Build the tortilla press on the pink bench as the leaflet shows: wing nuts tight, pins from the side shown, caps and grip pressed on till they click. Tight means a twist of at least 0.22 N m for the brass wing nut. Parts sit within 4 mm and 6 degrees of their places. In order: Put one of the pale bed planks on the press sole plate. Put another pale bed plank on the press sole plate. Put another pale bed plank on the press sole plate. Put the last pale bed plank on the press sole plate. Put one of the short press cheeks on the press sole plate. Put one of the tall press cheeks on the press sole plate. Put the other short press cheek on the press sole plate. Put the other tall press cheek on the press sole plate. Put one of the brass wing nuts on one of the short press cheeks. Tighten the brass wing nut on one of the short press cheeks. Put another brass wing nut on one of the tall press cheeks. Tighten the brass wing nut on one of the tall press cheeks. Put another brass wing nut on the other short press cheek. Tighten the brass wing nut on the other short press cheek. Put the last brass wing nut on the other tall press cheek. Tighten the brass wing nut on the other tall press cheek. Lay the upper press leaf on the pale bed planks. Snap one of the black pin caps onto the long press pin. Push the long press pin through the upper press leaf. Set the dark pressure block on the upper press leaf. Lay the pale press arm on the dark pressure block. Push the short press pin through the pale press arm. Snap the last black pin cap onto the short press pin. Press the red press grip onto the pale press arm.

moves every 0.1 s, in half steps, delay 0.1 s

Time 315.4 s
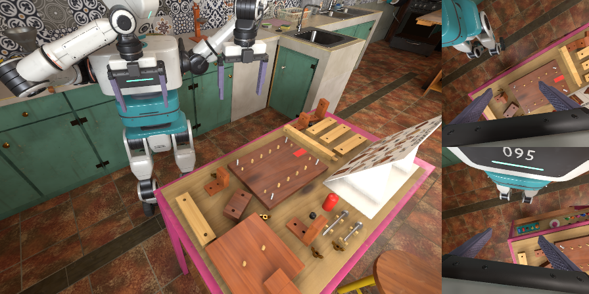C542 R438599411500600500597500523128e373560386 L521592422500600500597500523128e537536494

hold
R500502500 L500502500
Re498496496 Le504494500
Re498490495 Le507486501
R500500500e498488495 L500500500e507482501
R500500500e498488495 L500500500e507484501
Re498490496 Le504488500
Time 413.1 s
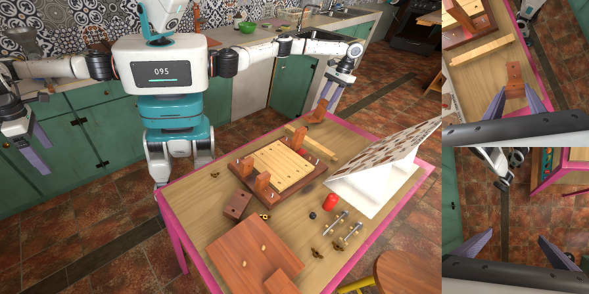C542 R358628377500600500547500412128e314576435 L633638480481598490468503595047e574576506

L484486468490570491500
L481488462488572492500
L481492462487574490500
L483494462487574490500
L483494462488574492500
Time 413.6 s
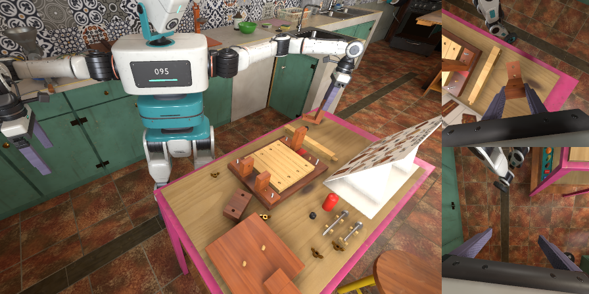C542 R358628377500600500547500412128e314576435 L628635470484598492536513592047e572576508

L481494462490574491500
L481494462491574491500
L481494462490574493500
L483496462490574493500
L483496462492574492500
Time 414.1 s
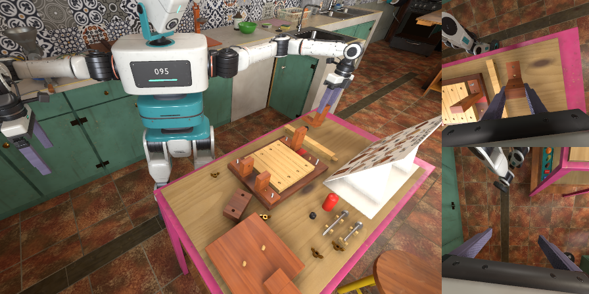C542 R358628377500600500547500412128e314576435 L623633460486599493588515544047e572576508

L481494462492574492500
L480494461492574492500e506510493
L482494460492574492500
L483496462493574494500
L481496462493576494500
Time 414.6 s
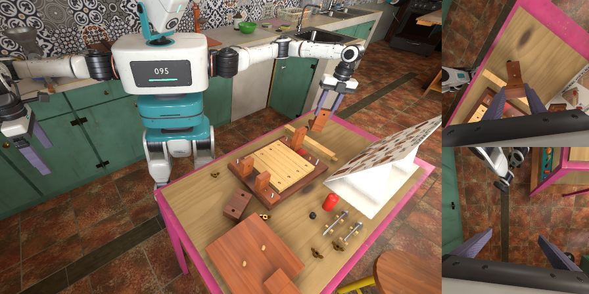C542 R358628377500600500547500412128e314576435 L618632449490599495596509474047e574578506

L481494462495576494500
L481494462495574494500
L481496462495574494500e511506484
L483496462495576494500e512508482
L483494462498576495500e513504479
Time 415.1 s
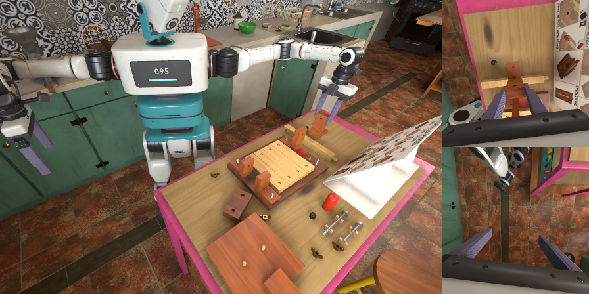C542 R358628377500600500547500412128e314576435 L613631439493600497555501417047e576578502

L481494462498574495500
L481496462498574495500
L481496462498576495500
L484494463498576496500
L483494462498574496500
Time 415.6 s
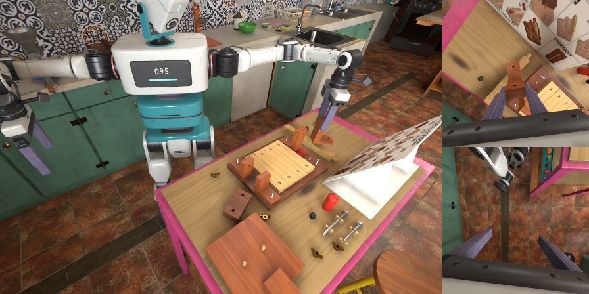C542 R358628377500600500547500412128e314576435 L608630428497600498485498401047e579578497

L481494462498574496500e514504472
L482496464500572496500e511504471
L484496468500564496500e512502473
L488496473501554497500
L492496482500538500500
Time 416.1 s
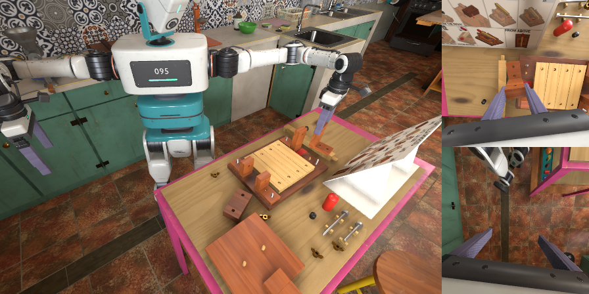C542 R358628377500600500547500412128e314576435 L603629418500600500428500431047e582578489

L495498489500522500500
L498498495499510498500
hold
hold
hold
hold
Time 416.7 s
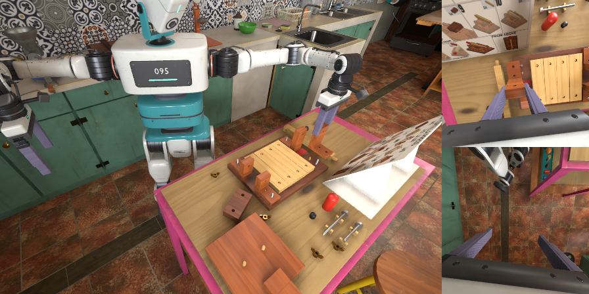C542 R358628377500600500547500412128e314576435 L603629416500600500418500443047e583578487

L480500489501502502500
L464500479
L466504478
L476508486
L489506494
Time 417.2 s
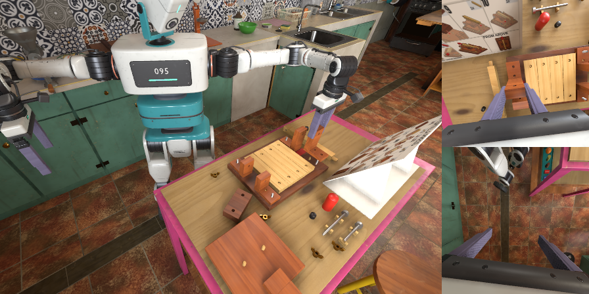C542 R358628377500600500547500412128e314576435 L596629412500600501417500444047e584578485

hold
hold
L500500500
L500504500
L500508500
L500510500
